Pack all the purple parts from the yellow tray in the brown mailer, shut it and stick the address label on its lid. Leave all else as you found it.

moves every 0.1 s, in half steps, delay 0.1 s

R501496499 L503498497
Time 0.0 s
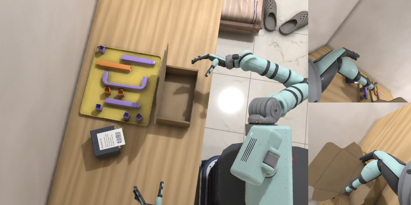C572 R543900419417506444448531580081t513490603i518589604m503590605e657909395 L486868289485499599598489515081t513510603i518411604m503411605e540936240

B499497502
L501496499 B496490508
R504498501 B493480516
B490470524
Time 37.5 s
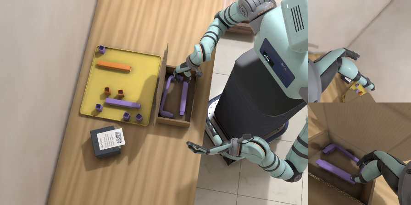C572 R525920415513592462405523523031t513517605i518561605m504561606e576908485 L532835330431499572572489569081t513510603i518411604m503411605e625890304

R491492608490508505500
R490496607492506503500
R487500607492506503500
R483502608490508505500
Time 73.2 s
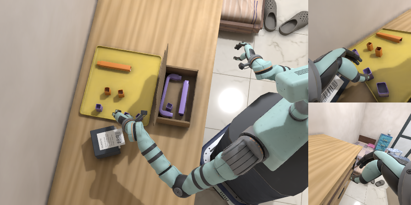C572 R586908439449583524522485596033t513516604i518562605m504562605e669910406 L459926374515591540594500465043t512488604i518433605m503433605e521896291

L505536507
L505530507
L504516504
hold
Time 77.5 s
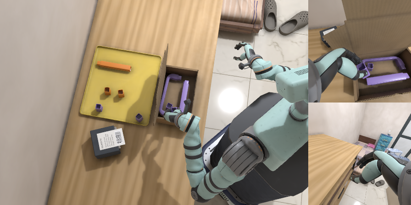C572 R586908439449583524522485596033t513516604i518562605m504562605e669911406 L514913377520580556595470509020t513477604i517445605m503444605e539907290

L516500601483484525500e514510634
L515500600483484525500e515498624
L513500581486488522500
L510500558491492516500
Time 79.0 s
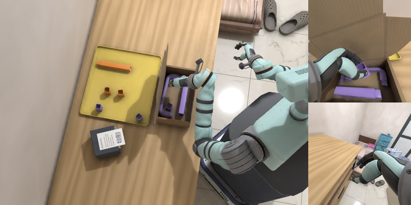C572 R586908440449583524522485596033t513516604i518562605m504562605e669910406 L517914409488591541596500528020t513477604i517445605m503444605e543907331

hold
L501498499
L499500501t501481494i500512496
L494516513499496501500
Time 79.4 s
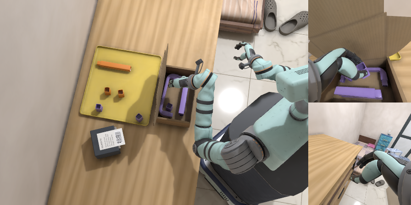C572 R586908439449583524522485596033t513516604i518562605m504562605e669910406 L517914409488591541596500528020t513477604i517445605m503444605e543907331

L490536523500494500500
L493552520500494500500e479492502
L495560512501496501500e477494495
L499558504e484498491
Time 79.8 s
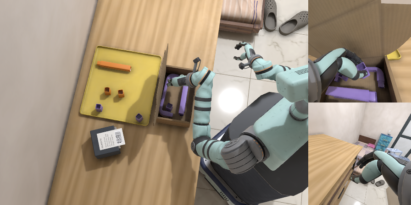C572 R586908440449583524522485596033t513516604i518562605m504562605e669910406 L516922413487591539595500532020t512477604i517445605m503444605e541906332

L500550500e487498491
L500538497
L500526497
L501512499
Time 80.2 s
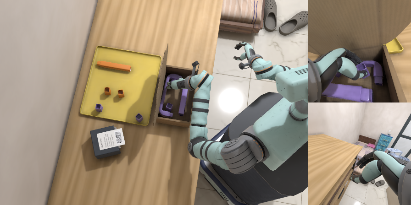C572 R586908439449583524522485596033t513516604i518562605m504562605e669910406 L515934414486591540595501532020t512477604i518445605m503444605e538906330

L501502499
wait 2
Lt501490497i500506498m500503499
Lt499500500i500501500m500501500
Lt500501500i500499500m500499500
Lt500501500i500498500m500498500
Lt500502500i500498500m500498500
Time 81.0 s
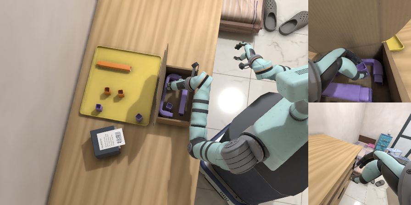C572 R586908439449583524522485596033t513516604i518562605m504562605e669910406 L515936414486590540595500532022t512479604i518444605m503443605e538906330

Lt500502500i500497500m500497500
Lt500505500i500496500m500496500
Lt500504500
hold
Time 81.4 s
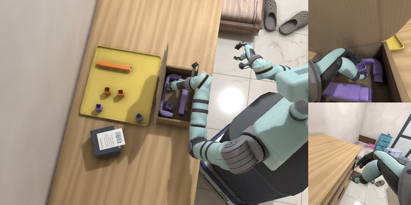C572 R586908440449583524522485596033t513516604i518562605m504562605e669910406 L515936414486591540595500532030t512482604i518439605m503439605e538906330

hold
L501484499
L501460499
L503438497501502501500e505500507
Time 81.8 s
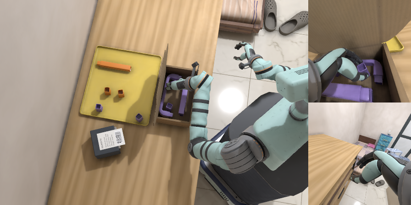C572 R586908439449583524522485596033t513516604i518562605m504562605e669910406 L515934414486591540595500532033t512484604i518438605m503438605e538906330

L506424497506506505500e497498500
L510412495512510511500e496498496
L512400492515512513500e494500495
L515396489515514513500e493498499
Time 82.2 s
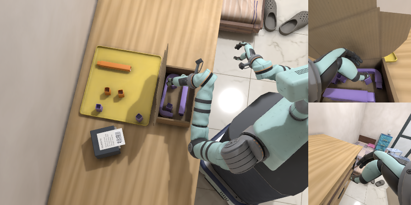C572 R586908440449583524522485596033t513516604i518562605m504562605e669910406 L517916413484587547596503527033t512484604i518438605m503438605e538906330

L515392489515516513500e490496505
L514392488513516512500e489492512
L509392487513516512500e488490516
L499392486513520509500e481484518
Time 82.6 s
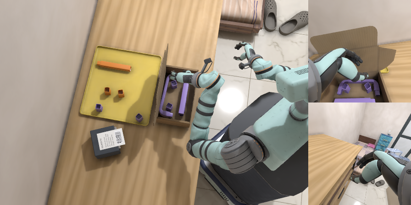C572 R586908439449583524522485596033t513516604i518562605m504562605e669910406 L519892411483580558598510515033t512484604i518438605m503438605e537905331

L489392485512522508500e471480520
L471400482512524505500e457474512
L448414477509530502500e440468494
L425434475504532498500e426464468
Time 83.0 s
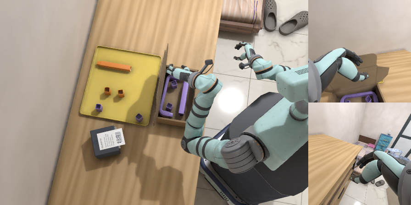C572 R586908440449583524522485596033t513516604i518562605m504562605e669910406 L515870408491574567599513498033t512484604i518438605m503438605e531901335

L407458472500530494500e421460442
L402484465498528493500e434468424
L406510458497524492500
L420536454494520492500
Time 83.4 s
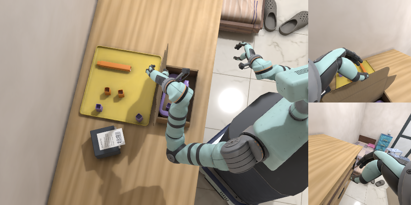C572 R586908439449583524522485596033t513516604i518562605m504562605e669910406 L495864402510574566596509475033t512484604i518438605m503438605e515893324

L435560452492518490500
L449578452491518489500e519518437
L459584452490518491500e524520449
L465588455488518492500e525516458
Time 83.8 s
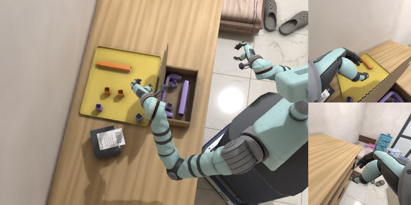C572 R586908439449583524522485596033t513516604i518562605m504562605e669910406 L482878391526577559592499461033t512484604i518438605m503438605e515894308

L469590456487520491500e521512465
L472592456488520489500
L472592456490520491500
L474590457488520492500
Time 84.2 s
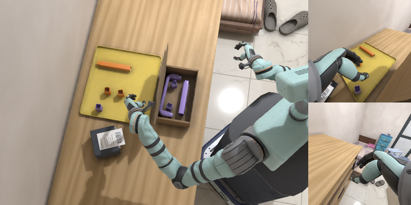C572 R586908439449583524522485596033t513516604i518562605m504562605e669910406 L475899381540579547584488447033t512484604i518438605m503438605e519897299

L478588459488518492500e504504496
L481572464490516493500e503504503
L487552475493512496500
L492530485496506499500
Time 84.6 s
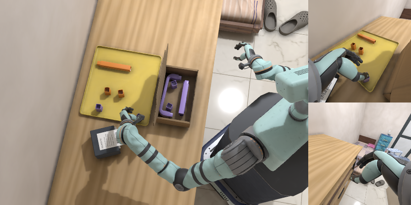C572 R586908439449583524522485596033t513516604i518562605m504562605e669911406 L470918372551579535575479438033t512484604i518438605m503438605e520898297

L498512493
L501500499500502500500
hold
hold
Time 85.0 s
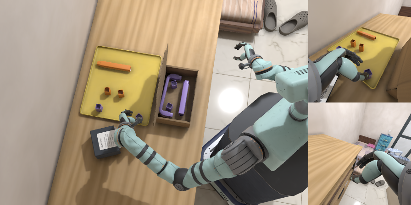C572 R586908439449583524522485596033t513516604i518562605m504562605e669911406 L469921371553578533573478436033t512484604i518438605m503438605e520897298

hold
hold
hold
L504496501
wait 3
L509518502t500505500i500494500m500495500
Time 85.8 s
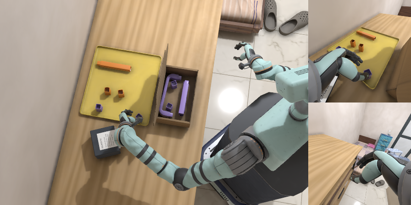C572 R586908439449583524522485596033t513516604i518562605m504562605e669911406 L469921371552579533573478436033t512484604i518438605m503438605e520897298

L516540506
L517544508m500496500
L516538509
L513536506
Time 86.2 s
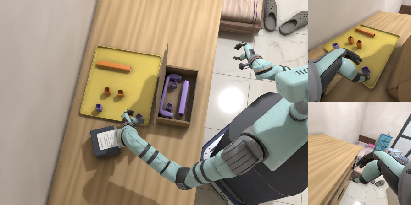C572 R586908439449583524522485596033t513516604i518562605m504562605e669911406 L472928372553578533573478436042t512488604i518433605m503433605e523900299

L513532504
L509516502
L504502501
hold
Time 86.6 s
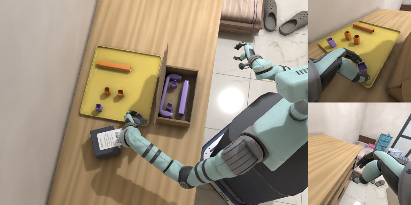C572 R586908439449583524522485596033t513516604i518562605m504562605e669911406 L474935374553579533573478436043t512488604i518432605m503433605e526902300

hold
Lt500494500i500506500m500506500
Lt500488500i500511500m500511500
Lt500488500i500512500m500512500
Lt501498499i500501500m500501499
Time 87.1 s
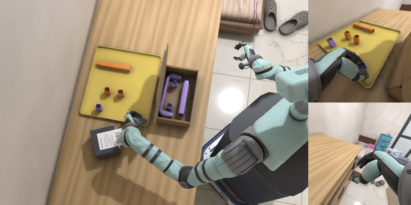C572 R586908439449583524522485596033t513516604i518562605m504562605e669911406 L474935374552579533573478436028t512481604i518440605m503440606e526902300

Lt501489497i500506498m500503498
Lt502478492i499513496m500507497
Lt503471489i499519494m500511497
Lt503474489m501511496
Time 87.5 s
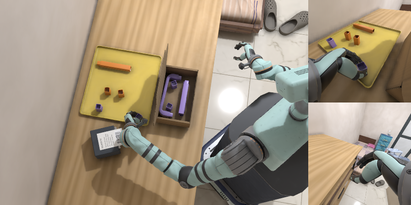C572 R586908439449583524522485596033t513516604i518562605m504562605e669911406 L474935374552579533573478436020t513476603i518443604m503442605e526902300

L503484500t503473489i500519493m501512496
L503464500
L504454493497496497500t503474489m500511496e494494492
L510460480495490490500t503474489i498517494
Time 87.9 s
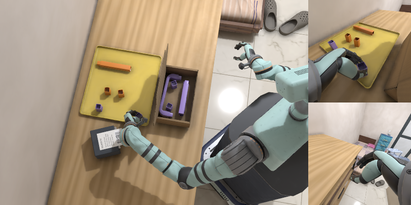C572 R586908439449583524522485596033t513516604i518562605m504562605e669911406 L474931373552579533574477436019t513476604i519444605m504443605e525901299

L519468458495484485500t503476490i498515494m500510496
L531470433495480482500t503477491i498515495m500510497
L543472417494476483500
L554476414491476486500t502478492m500509497e544492416
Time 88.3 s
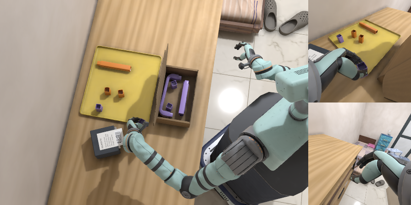C572 R586908439449583524522485596033t513516604i518562605m504562605e669910406 L479924362556574537579467448019t513476604i517444605m503443605e527900290

L561476420490478491500e553492421
L572476433490478496500t501479492i500514495e560490425
L580474456491476498500i500514496e559492438
L581470485497476494500t501480493m501508497e552494458
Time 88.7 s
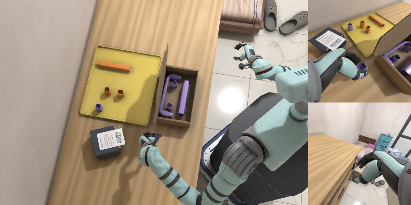C572 R586908439449583524522485596033t513516604i518562605m504562605e669910406 L493919346552575542585460467020t514476604i517444605m503444605e539899272

L579470517502478491500e539504484
L573470550507476490500e526516513
L562476572508474494500e516528539
L548484587506472500500e507538563
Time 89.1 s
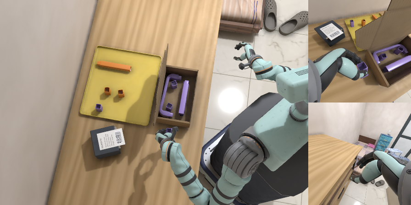C572 R586908439449583524522485596033t513516604i518562605m504562605e669910406 L509913353546571553588456483020t513476604i518444605m504444605e548900268

L535492596503472506500t501481493i500512496e503544586
L523494599499472510500e507542603
L518498600496470513500e511536613
L515500600497470516500t500481494i499512496e514526613
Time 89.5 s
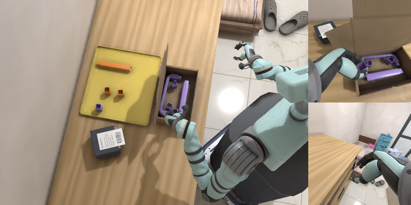C572 R586908439449583524522485596033t513516604i518562605m504562605e669910406 L515912375530573562592461502020t513476604i518444605m504444605e550909286

L513502598495470517500e498514603
L510504593492472517500e485502594
L505504578495476514500e493498582
L504500555498482511500e503498562
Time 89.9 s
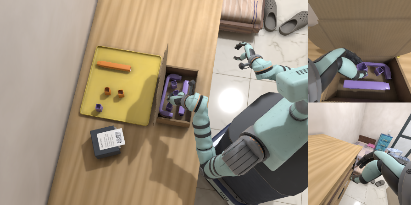C572 R586908440449583524522485596033t513516604i518562605m504562605e669910406 L516913396506578562593473524020t512477604i518444605m504444605e550912310

L504500531499490507500t502480493e503498538
L502498513499496504500e501498517
Le500498506
hold
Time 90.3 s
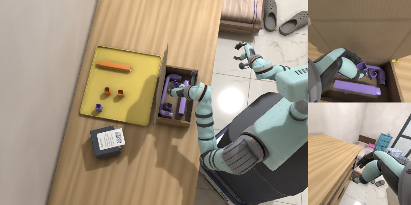C572 R586908440449583524522485596033t513516604i518562605m504562605e669911406 L517914403498579561592478531020t512476604i518444605m504443605e550912319

L501500499
hold
hold
hold
L500496497500498500500
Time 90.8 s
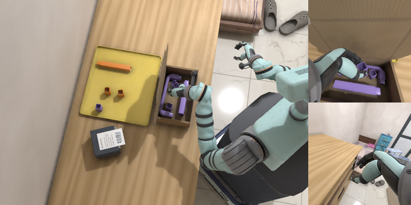C572 R586908440449583524522485596033t513516604i518562605m504562605e669911406 L517914403498579561592478531020t512476604i518444605m504443605e550912319

L498498496
hold
hold
hold
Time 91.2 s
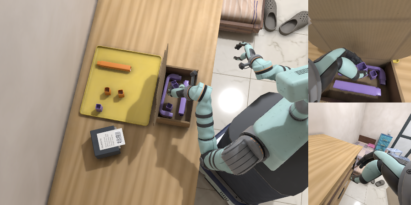C572 R586908439449583524522485596033t513516604i518562605m504562605e669911406 L516914402498579561592478532020t512476604i518444605m504443605e551912319

L493518505
L486542509
L488554508e473496479
L493560505e473496476
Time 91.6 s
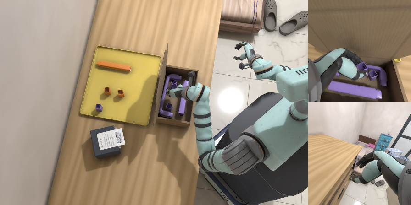C572 R586908439449583524522485596033t513516604i518562605m504562605e669911406 L514921404498579561592478532020t512476604i518444605m504443605e548912318

L497556500e482496478
L500548497e489498482
L503536497e492498488
L501526499t503480493
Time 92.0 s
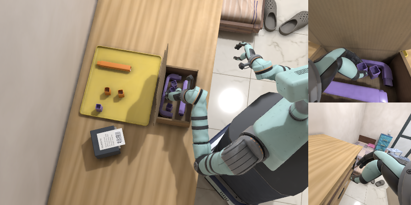C572 R586908439449583524522485596033t513516604i518562605m504562605e669910406 L514933404498579561592478532020t512476604i518444605m504443605e544911313

L500512497
hold
L500500500
hold
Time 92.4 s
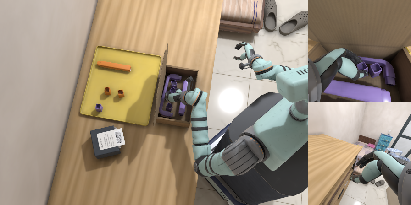C572 R586908439449583524522485596033t513516604i518562605m504562605e669910406 L514936404498579561592478532020t514477604i518444605m504444605e544911312

L501496499
hold
hold
L501498499
L501496499
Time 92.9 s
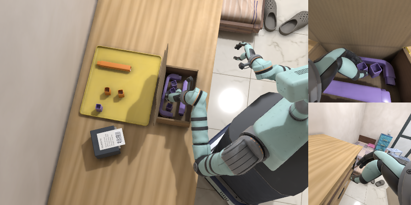C572 R586908440449583524522485596033t513516604i518562605m504562605e669910406 L514936404498579561592478532020t514477604i518444605m504444605e544911312

hold
hold
hold
Lt501480493
Lt500490498i500505499m500504499
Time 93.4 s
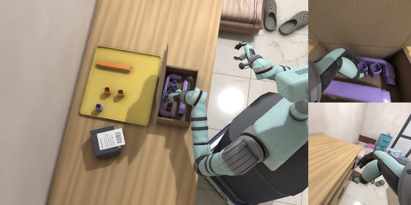C572 R586908439449583524522485596033t513516604i518562605m504562605e669911406 L514935404498579561592478532020t514477604i518444605m504444605e544911312

Lt500501500i500499500m500499500
hold
Lt500501500i500499500m500498500
Lt500501500i500498500m500498500
